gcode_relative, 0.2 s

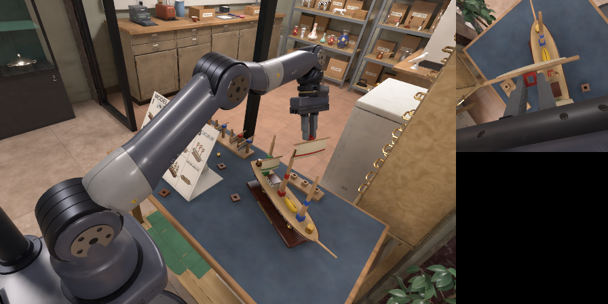R 677 -131 1101, -17 -37 -91, -92 40 1, 17. Base. Camera 29 -348 1506, 60 50 -62, 68 -73 8

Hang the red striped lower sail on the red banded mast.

G91 G1 X-0.5 Y-0.2 Z-10.1 A0.0 B0.0 C0.0 S0.1
